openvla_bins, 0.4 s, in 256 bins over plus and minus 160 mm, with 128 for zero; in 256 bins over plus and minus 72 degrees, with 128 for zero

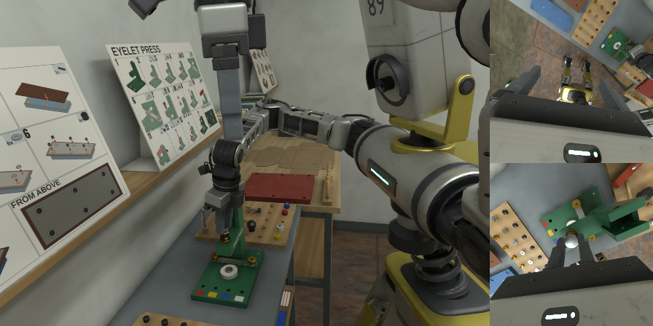R -55 165 811, -7 90 43, 51 -34 79, 24. L -15 -58 387, 8 93 35, -4 -35 94, 110. Base. Camera 1429, -8 -93 -35

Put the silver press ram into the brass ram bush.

128 129 128 128 128 128 82 128 128 128 128 128 128 255 128 128 128
